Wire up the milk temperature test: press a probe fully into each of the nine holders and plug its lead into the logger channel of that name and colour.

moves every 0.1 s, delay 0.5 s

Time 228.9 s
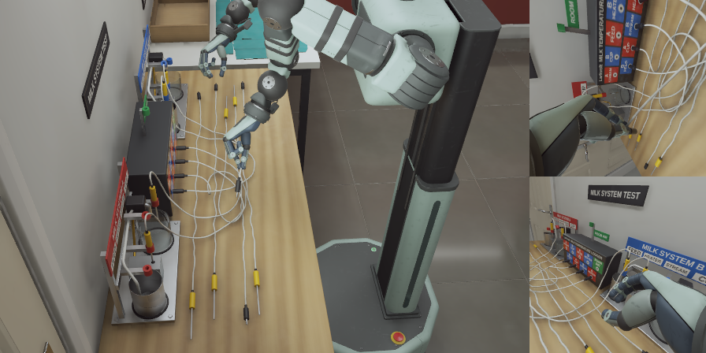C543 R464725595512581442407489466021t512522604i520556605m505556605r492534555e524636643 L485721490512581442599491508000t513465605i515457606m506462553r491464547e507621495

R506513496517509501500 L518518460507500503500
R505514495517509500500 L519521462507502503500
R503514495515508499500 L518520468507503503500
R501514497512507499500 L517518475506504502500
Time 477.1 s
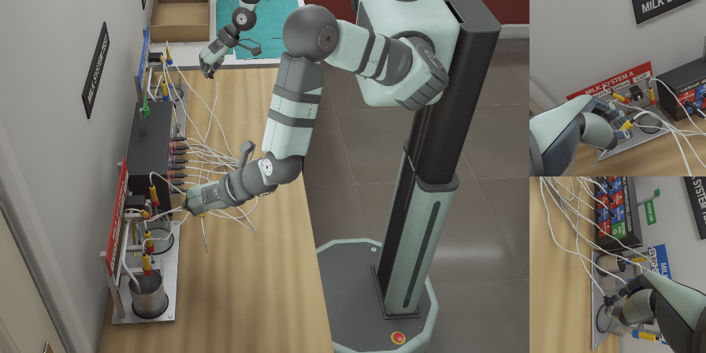C543 R460728601477594526425500434000t511530604i513548605m506537556r492532550e502617599 L465708450480587546596509526007t514472604i521452606m506452605r491464547e518611449

R507495475500484499500 L484477540517495506500
R501499472500484500500 L480479541517495506500
R497502470500484500500 L480480541517495506500
R495503470500484500500 L480480542517495506500
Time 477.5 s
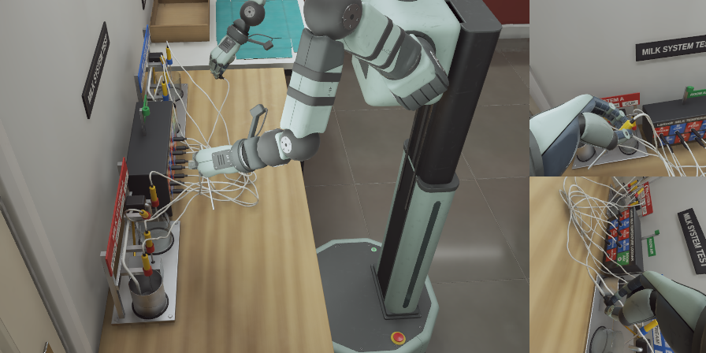C543 R468723592471594520443500418000t511530604i513548605m506537556r492532550e504612599 L467691465469571563593510535007t514472604i521452606m506452605r491464547e525601450

R494504470500484500500 L480480542517494506500
R493505469500484500500 L480480542517494506500
R492507469500485500500 L479482542517495506500
R488514471500486500500 L475488542516495505500t502480492m499508496
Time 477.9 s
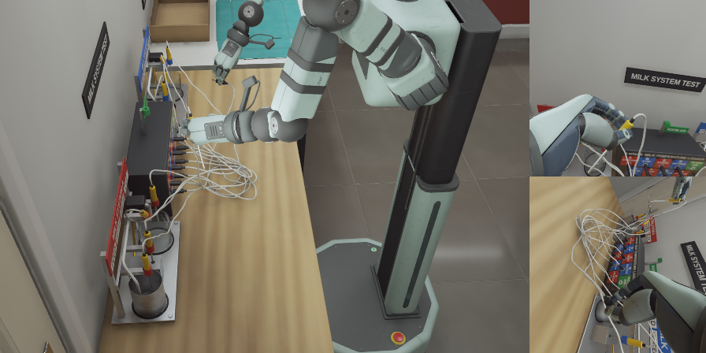C543 R469721580468594512464500407000t511530604i513548605m506537556r492532550e505610595 L459680483458550575589508545007t514472604i520452606m506452605r491464547e525600454

R484522474500488500500 L471494539514495505500
R483525480500491500500 L471501532512496504500
R485524485500494500500 L473507524509497503500
R490518490500497500500 L480507515506498502500
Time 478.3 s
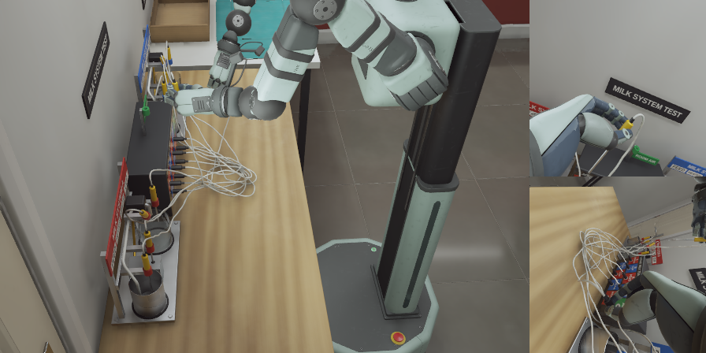C543 R466723567466594504488500401000t511530604i513548605m506537556r492532550e502613588 L449671501448526581585503553007t514472604i520452606m506452605r491464547e520601462

R494511494 L489504509503499501500
R498504498500499501500 L496501504502499501500
R501501499
R501500500500500500500
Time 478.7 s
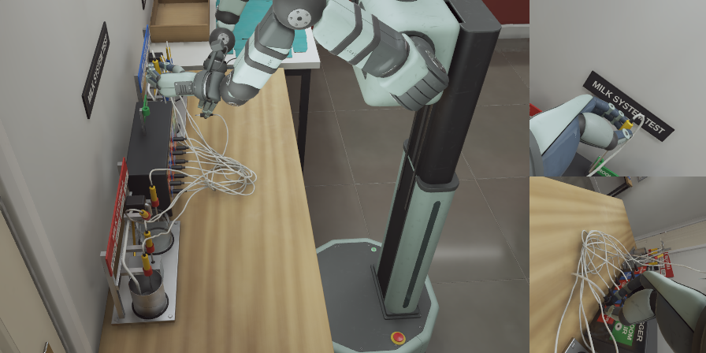C543 R459733557466594499504500400000t511530604i513548605m506537556r492532550e497624583 L436669517442506581581498558007t513472604i519452606m506452605r491464547e514607470

L501500500
Lt501481493i498512496m499509496
hold
hold
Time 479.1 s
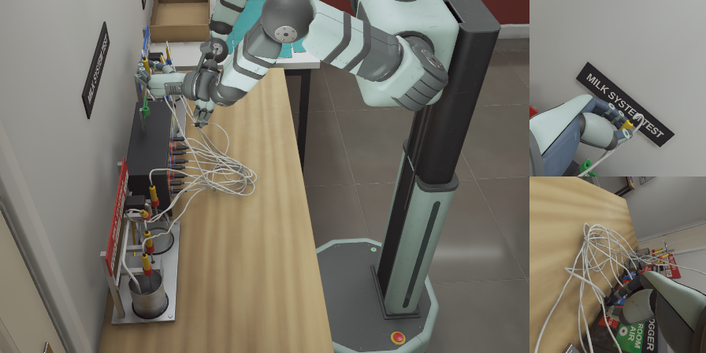C543 R456738554466594498507500400000t510530604i514548605m506537556r492532550e495630582 L431670520440501580580497560007t513472604i519452606m506452605r491464547e509614471

hold
L502499499
L502500498
hold
